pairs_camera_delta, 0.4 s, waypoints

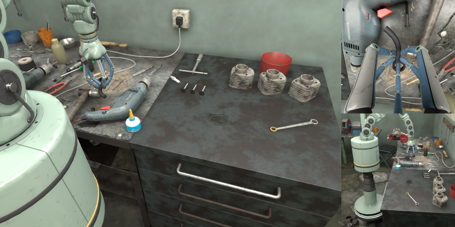R -282 -121 978, 4 73 68, -55 -55 62, 20, tips 0 -19 191, 17 -6 191, 6 8 189, -12 16 191, -13 -4 191. Camera 598, -5 -76 -65

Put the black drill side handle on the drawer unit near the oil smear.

position x=+0 y=-12 z=-9 rotation rx=-2.4 ry=+0.5 rz=-0.4 grip=-15 thumb thumb_x=+0 thumb_y=+17 thumb_z=-7 index index_x=-25 index_y=+8 index_z=-11 middle middle_x=-11 middle_y=-14 middle_z=-8 ring ring_x=+15 ring_y=-21 ring_z=-10 little little_x=+24 little_y=+8 little_z=-11
